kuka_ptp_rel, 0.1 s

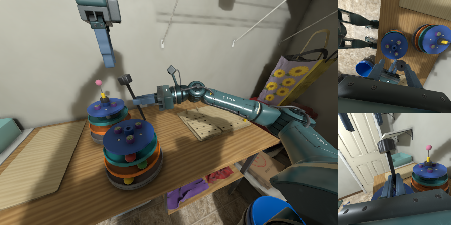R joints 74 56 -66 110 -43 30 -51, 484 -60 285, 26 96 -11, 97 -26 0, 8. L joints 135 -4 -104 42 -46 112 137, 461 -9 421, 1 0 -100, 100 -3 1, 54. Torso joints 274. Base. Camera 112 -33 463, 78 -31 -54, -37 -93 0

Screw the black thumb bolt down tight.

R: PTP_REL {A1 -4.05, A2 -2.17, A3 3.42, A4 0.34, A5 2.52, A6 -0.79, A7 -4.38}
R: GRIP(0.0)
